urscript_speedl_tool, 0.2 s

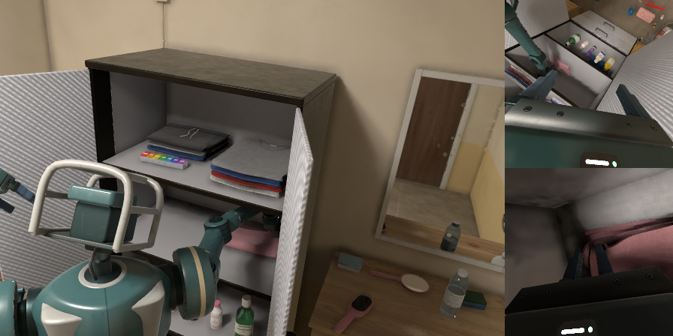R 191 935 1424, 35 89 29, -28 40 -87, 24. L -588 586 942, 53 78 34, -84 44 31, 110. Camera 1799, 3 41 91, 100 -8 0

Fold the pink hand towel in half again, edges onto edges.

speedl(in_tool([0.009, -0.032, -0.051, 0.00, 0.00, 0.00]), a=5) # right
rq_move(199) # right
speedl(in_tool([0.000, 0.000, 0.000, 0.00, 0.00, 0.00]), a=5) # left
rq_move(0) # left
